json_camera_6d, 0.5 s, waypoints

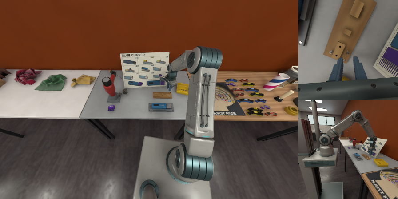R 176 -98 899, 1 59 81, -48 -71 52, 22. Base. Camera 730, 0 -59 -81
{"arm": {"position": [0.176, -0.098, 0.899], "rotation": [-0.877, 0.393, -0.276, -0.480, -0.706, 0.520], "gripper": 0.022}, "base": [0.000, 0.000, 0.000]}

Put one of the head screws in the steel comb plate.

{"arm": {"position": [0.176, -0.077, 0.926], "rotation": [-0.877, 0.393, -0.276, -0.480, -0.706, 0.520], "gripper": 0.022}, "base": [0.000, 0.000, 0.000]}
